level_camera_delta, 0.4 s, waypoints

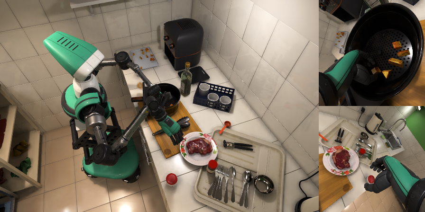R 36 861 514, -1 100 0, 81 0 -58, 54, tips 15 12 124, 21 81 126, 4 81 126, -12 82 122, -27 84 109. L -63 1060 890, -22 97 -11, -27 -17 -95, 30, tips 15 -24 124, 24 -69 126, 7 -69 126, -10 -41 64, -22 -39 59. Base. Camera 1123, -3 77 63, 100 4 0

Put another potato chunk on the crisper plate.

R500500500t500500500i500500500r500500500l500500500 L499431505500501500500t500500500i500500500m500500500r500501502l501500501 B500500500
